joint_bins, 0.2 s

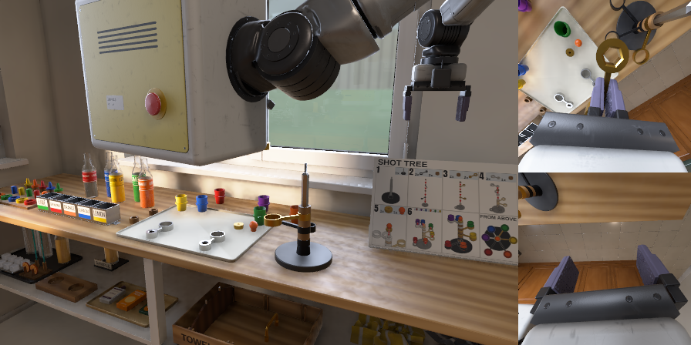R joints -21 126 15 124 114 -65 20, 398 -364 1238, 0 0 -100, 34 -94 0, 94. L joints 91 46 -99 136 73 -76 53, 383 132 1133, 19 -15 -97, -64 -77 0, 7. Torso joints 560. Base. Camera -432 -508 1294, 78 58 -23, 59 -81 0

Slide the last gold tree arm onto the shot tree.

128 128 128 128 128 128 128 255 123 87 135 114 122 106 210 0 128 128 128 128
